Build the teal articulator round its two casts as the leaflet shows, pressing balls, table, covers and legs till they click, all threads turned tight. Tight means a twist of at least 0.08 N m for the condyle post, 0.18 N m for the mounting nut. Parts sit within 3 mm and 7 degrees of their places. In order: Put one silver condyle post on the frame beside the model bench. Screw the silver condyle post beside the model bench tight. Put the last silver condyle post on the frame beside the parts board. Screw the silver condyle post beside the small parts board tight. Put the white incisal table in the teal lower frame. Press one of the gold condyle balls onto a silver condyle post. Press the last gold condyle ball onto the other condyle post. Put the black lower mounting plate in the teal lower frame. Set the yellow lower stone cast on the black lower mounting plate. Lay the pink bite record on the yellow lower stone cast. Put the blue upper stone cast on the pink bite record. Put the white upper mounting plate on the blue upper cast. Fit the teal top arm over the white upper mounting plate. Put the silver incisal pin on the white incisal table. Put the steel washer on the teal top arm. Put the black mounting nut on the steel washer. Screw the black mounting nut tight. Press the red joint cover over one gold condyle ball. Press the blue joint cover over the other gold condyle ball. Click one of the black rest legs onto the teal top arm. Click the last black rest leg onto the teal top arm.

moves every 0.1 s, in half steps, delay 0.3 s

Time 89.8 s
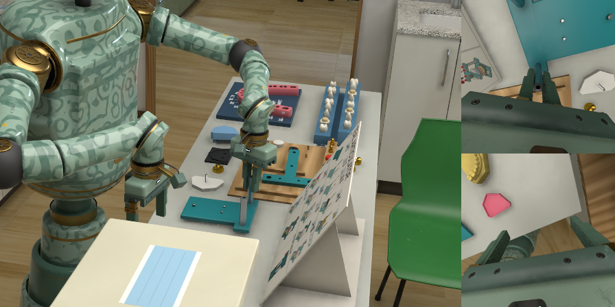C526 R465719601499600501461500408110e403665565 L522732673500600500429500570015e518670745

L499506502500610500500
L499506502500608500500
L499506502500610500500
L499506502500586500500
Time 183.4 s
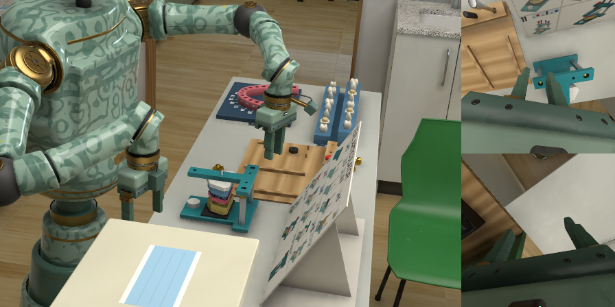C526 R464712596500600500550500586090e400675567 L541707672499600499432499426030e520644742

L602518536501548498500
L569528526501538496500
L537532514501526496500
L515520506499514497500
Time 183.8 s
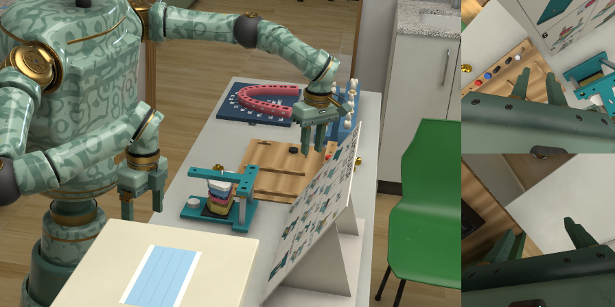C526 R464712596500600500550500586090e400675567 L562708680498600500412498453030e520649740

L504506501
L500500500501500498500
hold
L500502500
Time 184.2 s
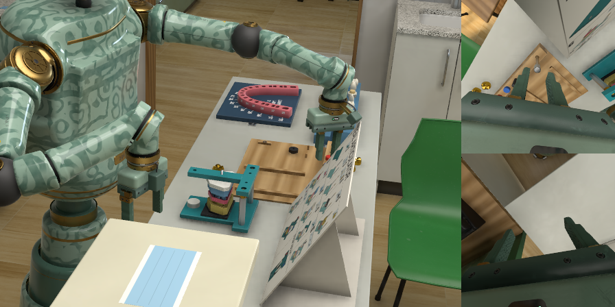C526 R464712596500600500550500586090e400675567 L569713683499600500405499469030e519654734

L500518500
L500534500498500499500
L499536502
L499530502
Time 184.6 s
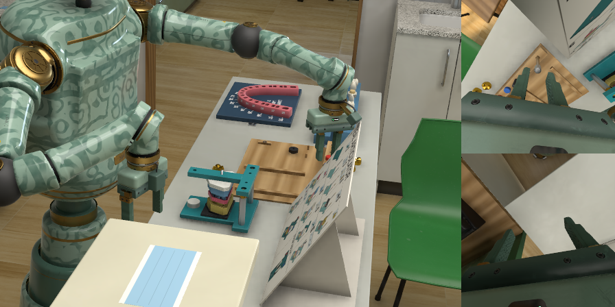C526 R464712596500600500550500586090e400675567 L569714683500600500405500469030e519654734

L500518500
hold
hold
L499498502500500500470
